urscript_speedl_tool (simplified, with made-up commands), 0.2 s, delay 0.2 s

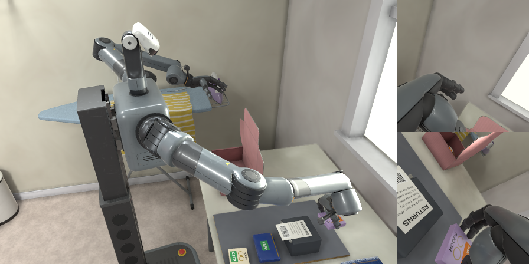R 445 891 782, 32 95 6, -18 0 98, 63, tips 17 8 123, 27 89 125, 6 86 124, -13 42 57. L 59 621 1348, 68 52 -52, -61 2 -79, 96, tips 17 13 122, 29 -106 123, 6 -107 125, -18 -107 121. Base. Camera 1034, -3 53 85, 100 5 0

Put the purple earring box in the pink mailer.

right: speedl(in_tool([-0.001, 0.001, -0.002, 0.00, 0.00, 0.00]), a=5)
right: rq_move(127)
right: set_thumb([0.000, 0.000, 0.000])
right: set_index([0.000, 0.000, 0.000])
right: set_middle([0.000, 0.000, 0.000])
right: set_ring([0.000, 0.000, 0.000])
left: speedl(in_tool([0.000, 0.000, 0.000, 0.00, 0.00, 0.00]), a=5)
left: rq_move(0)
left: set_thumb([0.000, 0.000, 0.000])
left: set_index([0.000, 0.000, 0.000])
left: set_middle([0.000, 0.000, 0.000])
left: set_ring([0.000, 0.000, 0.000])
set_base([0.000, 0.000, 0.00])
